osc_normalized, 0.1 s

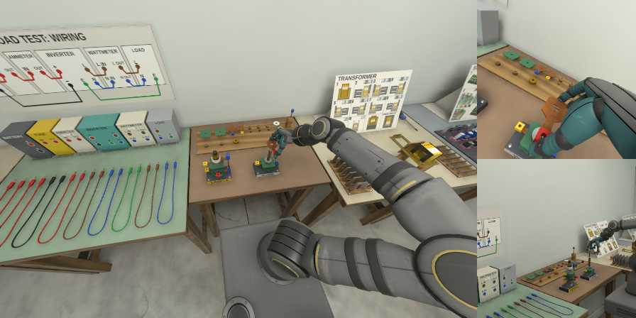R 388 -55 166, 1 39 -92, 100 -4 0, 46, tips 13 -1 105, 13 78 106, 5 38 53. Base. Head -10 52. Camera 13 145 614, 61 -11 -79, -17 -99 0

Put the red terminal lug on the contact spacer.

[-0.001, -0.006, -0.038, 0.000, 0.000, 0.000, 0.23, 0.000, 0.000, 0.000, 0.000, 0.000, 0.000, 0.000, 0.000, 0.000, 0.000, 0.000, 0.000, 0.000, 0.000]
